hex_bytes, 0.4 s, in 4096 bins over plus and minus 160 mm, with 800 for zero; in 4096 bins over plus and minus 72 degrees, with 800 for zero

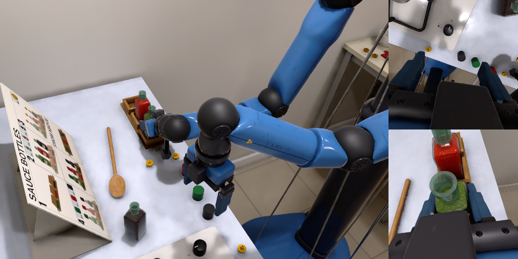R -76 818 880, -38 59 72, 89 0 47, 48. L 78 652 482, 0 100 0, -65 0 76, 94. Base. Camera 876, 6 69 72, 100 -8 0

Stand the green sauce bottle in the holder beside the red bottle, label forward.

8008008008008008004B8800800800800800800000800800800
